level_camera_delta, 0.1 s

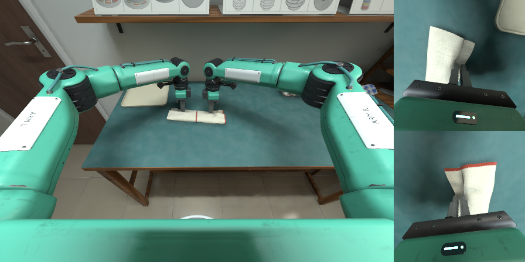R 71 487 543, 0 99 -11, 3 -11 -99, 6. L -73 489 556, 1 99 -10, -3 10 99, 6. Base. Head 0 50. Camera 1286, 0 77 64, 100 0 0

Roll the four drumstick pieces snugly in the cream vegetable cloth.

R500501498494500500502 L501502499494500500502 B500500500 E500499
